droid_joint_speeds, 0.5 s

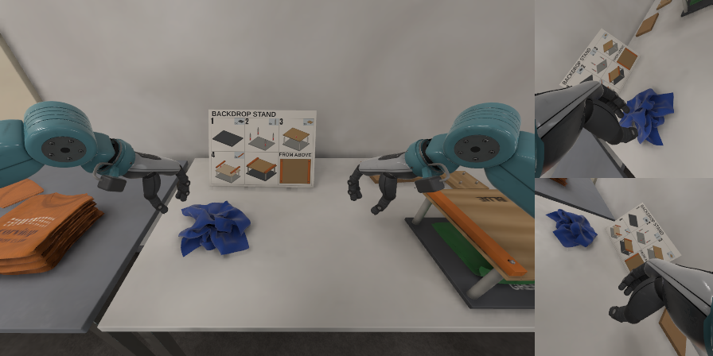R joints 74 53 -44 115 71 -84 22, 522 -219 202, 0 0 -100, 87 50 1, 36, tips 15 21 124, 21 72 125, 4 72 125. L joints 104 60 -81 115 80 -66 28, 524 211 201, 0 0 -100, -86 50 0, 31, tips 15 -24 124, 21 -70 125, 4 -70 125. Torso joints 237. Base. Head 0 36. Camera 185 0 508, 81 0 -58, 0 -100 0

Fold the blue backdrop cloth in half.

[0.00, 0.00, 0.00, 0.00, 0.00, 0.00, 0.00, 0.63, 0.000, 0.000, 0.000, 0.000, 0.000, 0.000, 0.000, 0.000, 0.000, 0.00, 0.00, 0.00, 0.00, 0.00, 0.00, 0.00, 0.67, 0.000, 0.000, 0.000, 0.000, 0.000, 0.000, 0.000, 0.000, 0.000, 0.000, -0.010, 0.179, 0.000, 0.00, 0.00]
